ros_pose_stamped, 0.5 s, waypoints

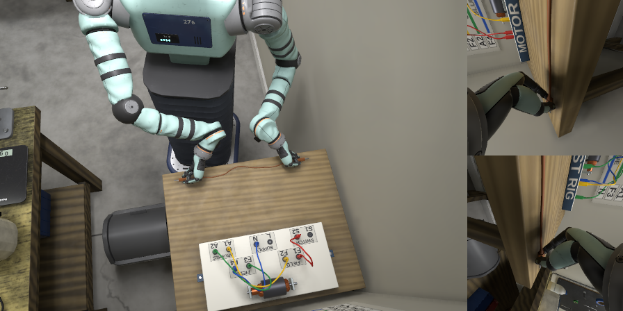R 407 14 870, 21 -73 -65, 96 27 0, 0, tips 13 33 104, 13 52 107, 6 37 56. L 304 421 870, -18 74 -65, -97 -24 -1, 0, tips 13 -31 104, 13 -50 106, 5 -37 56. Base. Camera 736 192 2032, -35 -1 -94, -7 100 2
right_pose: {position: {x: 0.4067, y: 0.0136, z: 0.8705}, orientation: {x: 0.550, y: 0.724, z: -0.250, w: 0.332}}
right_gripper: {position: 0.0000}
right_thumb: {thumb_x: 0.0128, thumb_y: 0.0326, thumb_z: 0.1044}
right_index: {index_x: 0.0128, index_y: 0.0518, index_z: 0.1067}
right_middle: {middle_x: 0.0055, middle_y: 0.0371, middle_z: 0.0557}
left_pose: {position: {x: 0.3042, y: 0.4211, z: 0.8704}, orientation: {x: -0.718, y: 0.558, z: 0.327, w: 0.258}}
left_gripper: {position: 0.0000}
left_thumb: {thumb_x: 0.0127, thumb_y: -0.0310, thumb_z: 0.1044}
left_index: {index_x: 0.0131, index_y: -0.0502, index_z: 0.1061}
left_middle: {middle_x: 0.0052, middle_y: -0.0368, middle_z: 0.0561}
base: {forward: 0.0000, left: 0.0000, turn_left: 0.000}

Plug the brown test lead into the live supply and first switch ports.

right_pose: {position: {x: 0.4166, y: 0.0143, z: 0.9205}, orientation: {x: 0.636, y: 0.694, z: -0.230, w: 0.248}}
right_thumb: {thumb_x: 0.0136, thumb_y: 0.0454, thumb_z: 0.0997}
right_index: {index_x: 0.0158, index_y: 0.0339, index_z: 0.1007}
right_middle: {middle_x: 0.0055, middle_y: 0.0381, middle_z: 0.0523}
left_pose: {position: {x: 0.3149, y: 0.4118, z: 0.9204}, orientation: {x: -0.798, y: 0.496, z: 0.289, w: 0.182}}
left_thumb: {thumb_x: 0.0138, thumb_y: -0.0431, thumb_z: 0.1002}
left_index: {index_x: 0.0159, index_y: -0.0334, index_z: 0.1001}
left_middle: {middle_x: 0.0052, middle_y: -0.0379, middle_z: 0.0524}
base: {forward: -0.0009, left: -0.0001, turn_left: -0.001}
